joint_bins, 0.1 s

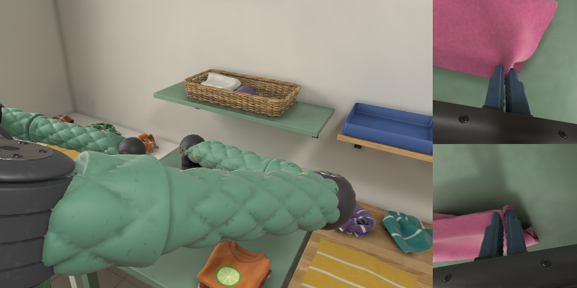R joints 69 31 -92 99 -105 81 31, 711 -35 857, -9 1 -100, 62 -78 -7, 6. L joints 59 42 -86 117 -118 81 113, 608 94 857, 0 -8 -100, -62 78 -7, 5. Torso joints 796. Base. Camera -31 -546 1558, 77 43 -46, 50 -87 3

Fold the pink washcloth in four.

129 128 128 129 132 133 128 10 128 128 130 129 134 128 127 0 128 128 128 128
